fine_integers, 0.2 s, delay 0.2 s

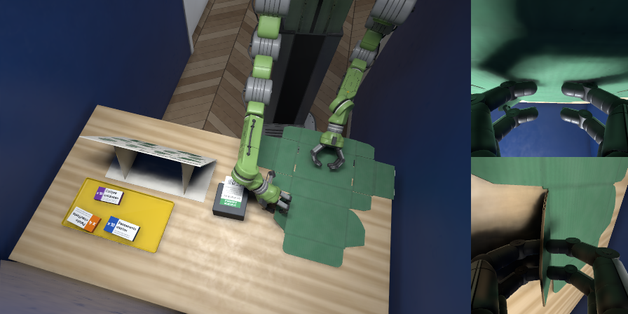R 664 -97 26, 26 63 -73, 14 72 68, 0, tips 18 -11 128, 18 4 128, -18 3 127, -18 -12 128. L 475 75 19, 78 -15 -61, 19 98 0, 27, tips 18 21 130, 18 -22 130, -18 -22 131, -18 22 131. Base. Camera 973 -280 1101, -43 -1 -90, -6 100 2
66390,-9725,2583,3397,27296,10456,0,1843,-1115,12846,1842,362,12811,-1842,326,12749,-1842,-1192,12800,47466,7545,1928,2074,22184,-1045,2699,1831,2086,13035,1842,-2214,13005,-1842,-2165,13077,-1842,2202,13110,0,0,0

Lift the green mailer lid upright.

65358,-9777,5173,2313,25465,10116,0,1843,377,11785,1842,-2039,10708,-1842,-1747,11054,-1842,924,11314,47307,7706,1123,2113,22265,-983,3098,1829,2385,13236,1842,-2314,13305,-1842,-2232,13046,-1842,2228,13046,18,1,0
